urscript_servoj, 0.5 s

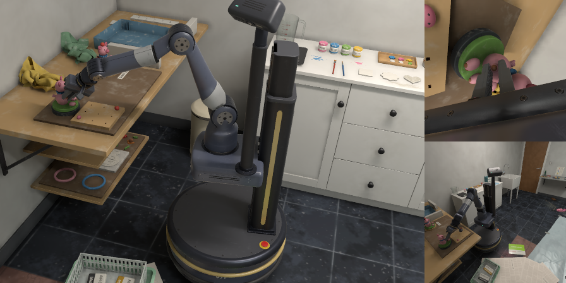R joints -14 34 72 -33 39 -82, 691 78 88, 68 -19 -71, 69 49 53, 13. Torso joints 292. Base. Camera -21 1722 1095, 6 -82 -57, -99 -10 5
servoj([-0.2429, 0.5920, 1.2480, -0.5822, 0.6771, -1.4352])
rq_move(225)
set_torso([0.292])
set_base([0.000, 0.000, 0.0000])

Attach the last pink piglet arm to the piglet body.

servoj([-0.2413, 0.5958, 1.2399, -0.5758, 0.6816, -1.4434])
rq_move(190)
set_base([0.000, 0.000, 0.0001])
